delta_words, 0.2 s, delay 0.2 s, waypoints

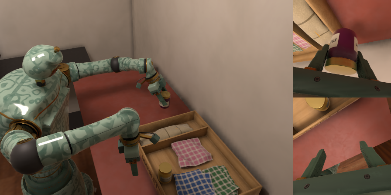R -49 722 562, 7 100 -2, 9 -3 -100, 74. L 93 749 984, 50 85 -15, 30 0 96, 56. Base. Camera 906, 0 60 80, 100 1 0

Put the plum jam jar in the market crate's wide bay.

R near 1 tipaway 0 L left 7 up 8 near 81 cw 10 close 8 B500500499
